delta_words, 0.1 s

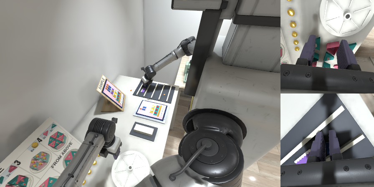R 18 744 954, -23 93 29, 78 0 63, 11. L -147 579 271, 0 100 0, 94 0 -34, 44. Base. Camera 763, -2 67 74, 100 4 0

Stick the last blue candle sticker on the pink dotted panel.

R up 2 close 11 B500500500
